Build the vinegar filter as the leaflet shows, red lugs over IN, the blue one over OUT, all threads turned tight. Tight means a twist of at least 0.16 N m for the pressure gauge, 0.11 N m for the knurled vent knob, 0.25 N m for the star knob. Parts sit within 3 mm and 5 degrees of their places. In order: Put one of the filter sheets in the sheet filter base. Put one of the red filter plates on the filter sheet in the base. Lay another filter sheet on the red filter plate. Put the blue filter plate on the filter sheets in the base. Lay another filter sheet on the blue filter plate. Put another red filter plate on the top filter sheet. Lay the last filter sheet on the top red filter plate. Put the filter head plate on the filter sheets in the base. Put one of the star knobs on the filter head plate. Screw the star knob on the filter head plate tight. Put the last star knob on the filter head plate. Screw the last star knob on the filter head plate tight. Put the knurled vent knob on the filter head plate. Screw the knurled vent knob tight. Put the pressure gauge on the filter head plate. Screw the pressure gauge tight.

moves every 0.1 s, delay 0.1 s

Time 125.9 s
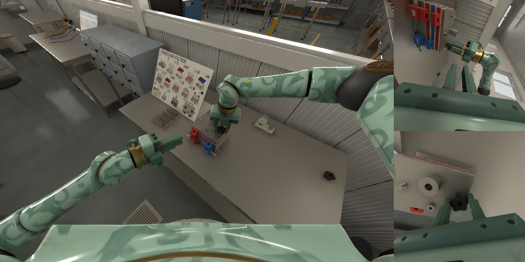C552 R528617342500600500597500474037e585536305 L487594315581518556508402519013e386593240 E500552

R500499500500522500500
R499499500500522500500
R499499500500522499500
R499499500500522499500
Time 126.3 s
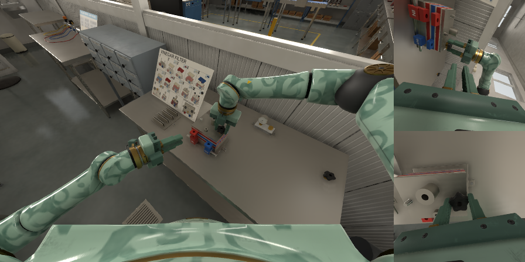C552 R528617342500600500583500444037e585538305 L487594315581518556508402519013e386593240 E500552

R499499500500523500500
R499499500500522500500
R499499500500522500500
R499499500500522500500
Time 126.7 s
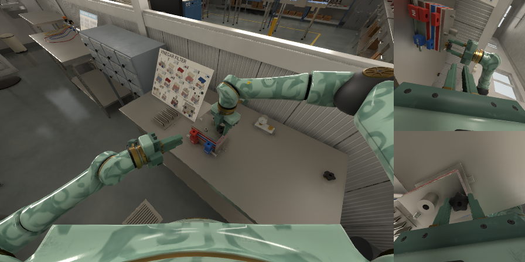C552 R528617342500600500560500420037e585539305 L487594315581518556508402519013e386593240 E500552

R499499500500522500500
R499499500500523500500
R499499500500520500500
R500500500500492500500
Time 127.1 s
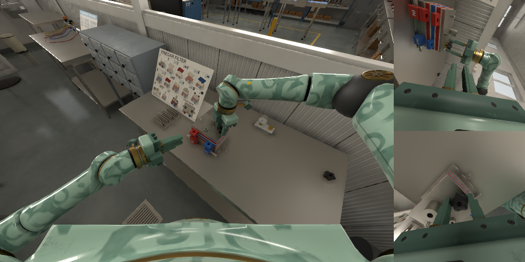C552 R528617342500600500531500405037e586541304 L487594315581518556508402519013e386593240 E500552

hold
hold
hold
hold
R500500500500503500500
